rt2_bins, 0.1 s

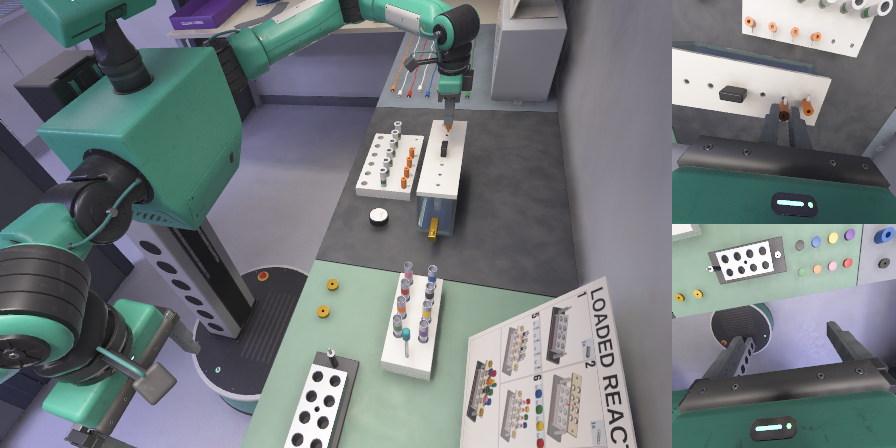R 381 -479 321, 0 0 -100, 0 -100 0, 110. L 635 286 198, 1 0 -100, 0 100 0, 14. Base. Camera 680 -546 748, -30 61 -74, 95 28 -15

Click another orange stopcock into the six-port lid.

0 128 128 128 128 128 128 0 127 128 125 129 130 128 255 128 128 128
